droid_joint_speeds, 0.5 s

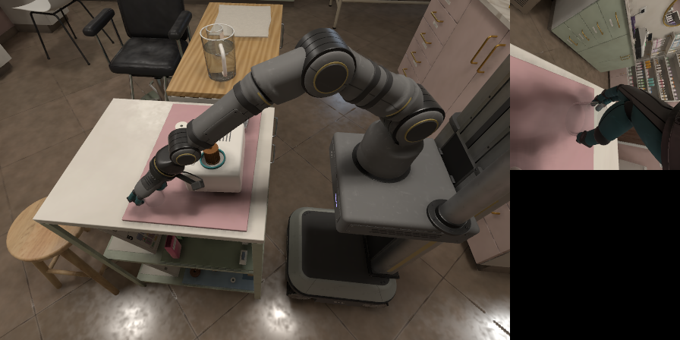R joints -14 51 1 77 -9 9 -30, 660 142 41, 30 -32 -90, 73 68 0, 51, tips 12 7 105, 20 71 106, 5 71 105. Torso joints 498. Base. Camera 346 464 619, 7 -59 -80, -99 -10 -1

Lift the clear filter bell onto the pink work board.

[0.02, -0.06, 0.02, 0.02, 0.00, 0.04, -0.01, 0.28, -0.002, -0.028, 0.002, 0.000, 0.017, 0.002, 0.000, 0.019, 0.002, 0.000, 0.000, 0.000, 0.000]
